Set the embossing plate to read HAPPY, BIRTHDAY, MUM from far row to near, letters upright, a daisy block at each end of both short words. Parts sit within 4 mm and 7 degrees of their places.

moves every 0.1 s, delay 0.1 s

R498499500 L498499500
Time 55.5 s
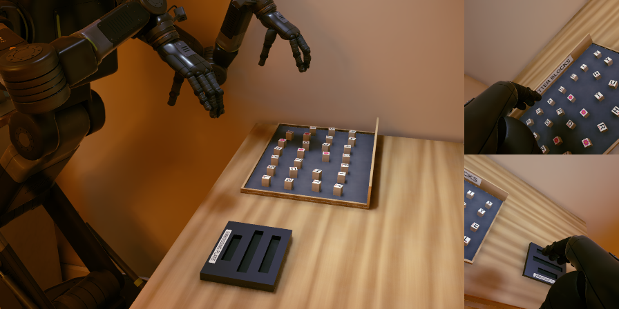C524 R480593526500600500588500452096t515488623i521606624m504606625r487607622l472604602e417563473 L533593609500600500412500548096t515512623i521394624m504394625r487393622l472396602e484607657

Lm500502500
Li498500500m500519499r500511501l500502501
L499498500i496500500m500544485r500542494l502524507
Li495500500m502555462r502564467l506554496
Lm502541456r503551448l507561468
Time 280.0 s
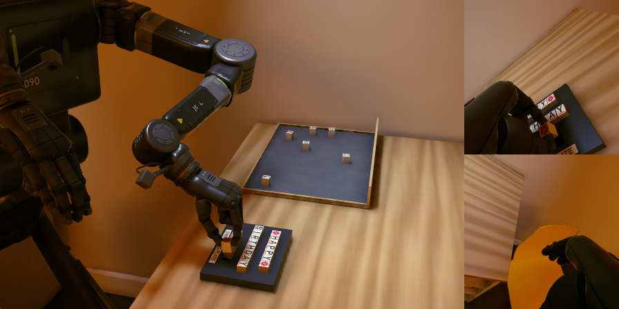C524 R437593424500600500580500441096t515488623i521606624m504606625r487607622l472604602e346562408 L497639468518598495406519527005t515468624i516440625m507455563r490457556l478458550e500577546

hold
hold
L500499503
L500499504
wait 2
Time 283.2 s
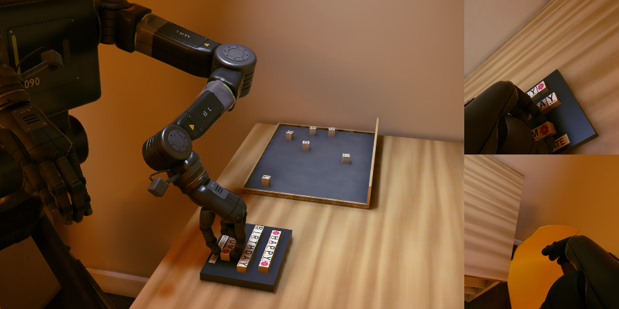C524 R437593424500600500580500441096t515488623i521606624m504606625r487607622l472604602e346562408 L497644469504600500403504525011t515471624i515436625m507455563r490458556l478458551e500580547

L507475515500500501500t500514500i500487500m500502507r500501504l500501503
L512474526t500508500m500502507r500500503l501500505e513483526
L517476535500501501500r500500502l501501504e515482536
L520477542500501502500r500500502l501500504e515482545
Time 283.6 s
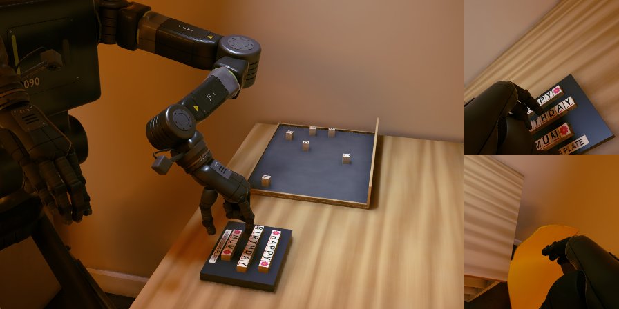C524 R437593424500600500580500441096t515488623i521606624m504606625r487607622l472604602e346562408 L499636474504600500403504525035t515488624i515419625m507457571r490460562l478460555e503575553

L522478546r500500502l500500502e512485550
L522477545500501502500r500500502e509483552
L520477541r500500502
L516477533500501502500r500500502
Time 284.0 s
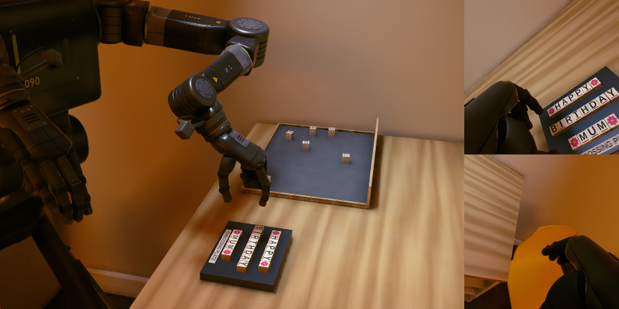C524 R437593424500600500581500441096t515488623i521606624m504606625r487607622l472604602e346562408 L507627491502600500404502526036t515488624i515418625m507457574r490460564l479461559e508568572

L511479525
L506485514
hold
hold
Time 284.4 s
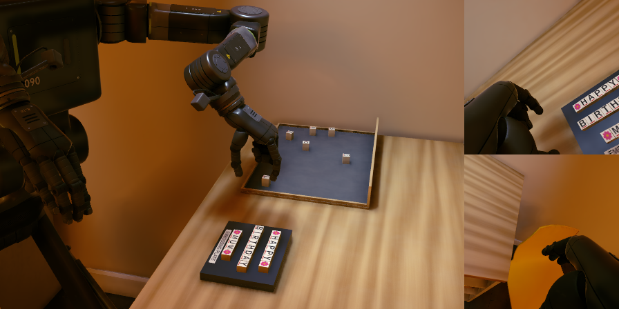C524 R437593424500600500580500441096t515488623i521606624m504606625r487607622l472604602e346562408 L512619501500600500404500527036t515488624i515418625m507457574r490460566l479461559e509564584

hold
hold
hold
hold
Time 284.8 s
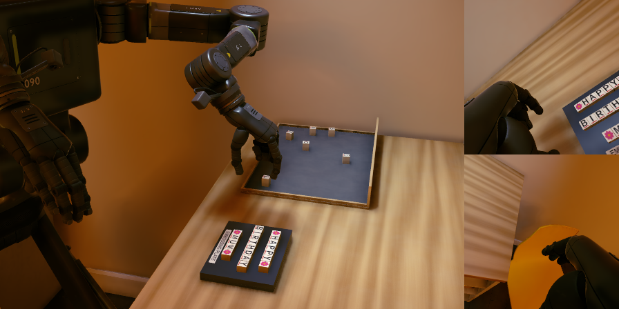C524 R437593424500600500580500441096t515488623i521606624m504606625r487607622l472604602e346562408 L512619501500600500404500527036t515488624i515418625m507457574r490460566l479461559e509564584

hold
hold
hold
hold
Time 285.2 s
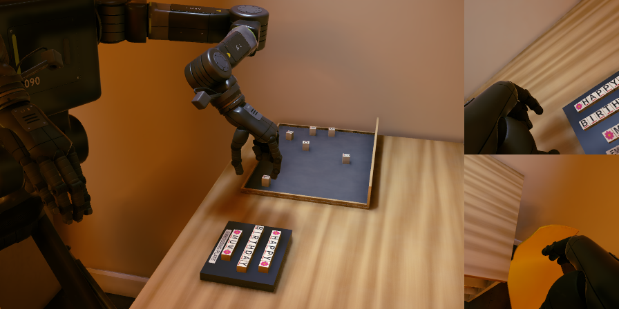C524 R437593424500600500580500441096t515488623i521606624m504606625r487607622l472604602e346562408 L512619501500600500404500527036t515488624i515418625m507457574r490460566l479461559e509564584

hold
